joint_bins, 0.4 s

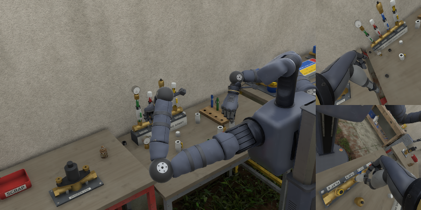R joints 85 37 -81 110 117 -73 -52, 386 -38 156, 1 1 -100, -53 85 0, 4, tips 14 32 123, 16 59 125, 6 44 70, -10 40 62, -21 39 57. L joints 45 78 -9 123 79 -96 34, 434 375 286, 0 0 -100, -100 0 0, 80, tips 15 12 123, 17 -105 124, 5 -61 111, -12 -70 117, -27 -82 109. Torso joints 595. Base. Camera -756 1034 1173, 75 -42 -50, -53 -85 -8

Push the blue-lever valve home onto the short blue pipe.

128 128 128 128 128 128 128 0 129 132 126 129 125 127 128 128 126 128 129 126 128 129 126 128 128 128 128 128 128 128 191 128 128 128 128 128 128 129 130 117 129 134 109 130 141 98 128 128 128 128
